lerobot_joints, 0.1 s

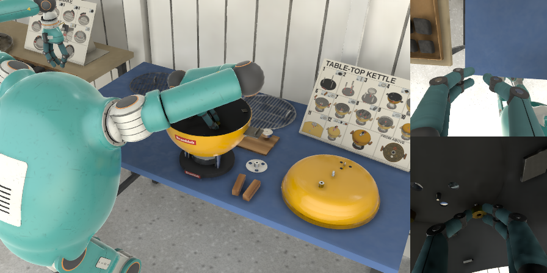R joints 119 77 -101 136 -120 85 -130, 472 -261 126, 46 -30 -83, 73 66 17, 16, tips 0 -19 145, 12 14 147, -12 14 146. L joints 96 111 -54 123 -66 95 -48, 370 368 251, 0 -1 -100, 2 -100 1, 14, tips 0 16 145, 12 -15 146, -12 -15 146. Torso joints 404. Base. Camera -687 -912 987, 71 42 -57, 51 -86 -1
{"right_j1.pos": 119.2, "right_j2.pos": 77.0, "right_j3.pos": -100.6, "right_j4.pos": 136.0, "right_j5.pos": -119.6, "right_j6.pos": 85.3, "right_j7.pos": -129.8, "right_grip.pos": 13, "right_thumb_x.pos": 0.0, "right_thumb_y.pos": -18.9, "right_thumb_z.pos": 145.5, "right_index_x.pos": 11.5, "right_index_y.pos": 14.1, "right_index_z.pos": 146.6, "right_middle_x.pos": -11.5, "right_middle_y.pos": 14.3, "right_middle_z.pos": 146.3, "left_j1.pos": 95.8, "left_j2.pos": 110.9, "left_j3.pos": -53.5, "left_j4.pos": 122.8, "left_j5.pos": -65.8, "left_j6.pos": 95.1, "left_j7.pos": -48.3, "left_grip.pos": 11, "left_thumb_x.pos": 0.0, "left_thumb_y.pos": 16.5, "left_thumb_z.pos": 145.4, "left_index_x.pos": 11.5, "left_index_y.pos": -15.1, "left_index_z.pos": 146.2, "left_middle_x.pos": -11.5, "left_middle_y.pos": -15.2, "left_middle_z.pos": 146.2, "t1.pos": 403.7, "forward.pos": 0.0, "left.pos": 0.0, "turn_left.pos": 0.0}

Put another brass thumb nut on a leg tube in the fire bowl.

{"right_j1.pos": 118.4, "right_j2.pos": 76.6, "right_j3.pos": -100.9, "right_j4.pos": 135.8, "right_j5.pos": -120.6, "right_j6.pos": 84.9, "right_j7.pos": -129.3, "right_grip.pos": 1, "right_thumb_x.pos": 0.0, "right_thumb_y.pos": -11.5, "right_thumb_z.pos": 143.2, "right_index_x.pos": 11.5, "right_index_y.pos": 8.1, "right_index_z.pos": 144.5, "right_middle_x.pos": -11.5, "right_middle_y.pos": 6.4, "right_middle_z.pos": 143.3, "left_j1.pos": 95.8, "left_j2.pos": 110.7, "left_j3.pos": -53.6, "left_j4.pos": 122.7, "left_j5.pos": -65.9, "left_j6.pos": 95.1, "left_j7.pos": -48.3, "left_grip.pos": 12, "left_thumb_x.pos": 0.0, "left_thumb_y.pos": 16.7, "left_thumb_z.pos": 145.4, "left_index_x.pos": 11.5, "left_index_y.pos": -14.8, "left_index_z.pos": 146.4, "left_middle_x.pos": -11.5, "left_middle_y.pos": -15.7, "left_middle_z.pos": 146.4, "t1.pos": 403.7, "forward.pos": 0.0, "left.pos": 0.1, "turn_left.pos": 0.0}
